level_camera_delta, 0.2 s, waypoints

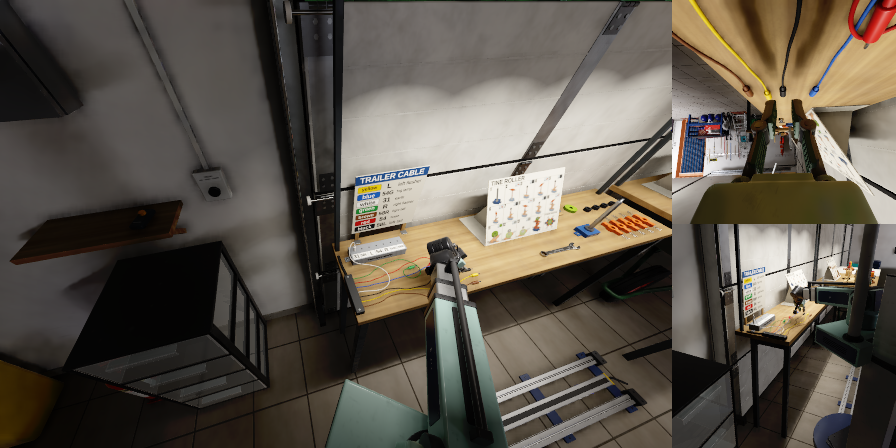R 497 750 515, 65 73 21, -28 -2 96, 19. Base. Camera 807, 0 71 71, 100 0 0

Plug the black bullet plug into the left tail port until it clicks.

R503502500497501499500 B500500500
